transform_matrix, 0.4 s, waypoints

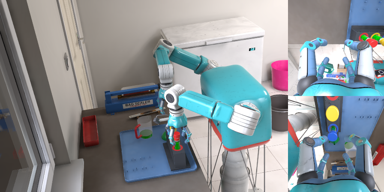R 367 21 251, 3 -4 -100, 71 -70 5, 59, tips 0 -36 123, 37 0 123, 0 36 123, -36 0 123. L 376 313 271, 0 0 -100, 70 -71 0, 60, tips 0 37 123, 37 0 123, 0 -37 123, -36 0 123. Base. Camera 594 1506 1134, -7 -88 -47, -98 14 -11
right matrix: 0.704 0.710 0.026 0.367 0.711 -0.702 -0.040 0.021 -0.011 0.046 -0.999 0.251; gripper: 0.059; thumb: 0.000 -0.036 0.123; index: 0.037 0.000 0.123; middle: 0.000 0.036 0.123; ring: -0.036 0.000 0.123
left matrix: 0.710 0.705 0.004 0.376 0.705 -0.710 -0.001 0.313 0.002 0.004 -1.000 0.271; gripper: 0.060; thumb: 0.000 0.037 0.123; index: 0.037 0.000 0.123; middle: 0.000 -0.037 0.123; ring: -0.036 0.000 0.123
base: 0.000 0.000 0.000

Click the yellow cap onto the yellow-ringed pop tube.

right matrix: 0.704 0.710 0.023 0.375 0.710 -0.703 -0.043 -0.029 -0.014 0.047 -0.999 0.269; gripper: 0.060; thumb: 0.000 -0.037 0.123; middle: 0.000 0.037 0.123; ring: -0.036 0.000 0.124
left matrix: 0.709 0.705 0.004 0.376 0.705 -0.709 -0.001 0.313 0.002 0.003 -1.000 0.271; index: 0.038 0.000 0.123
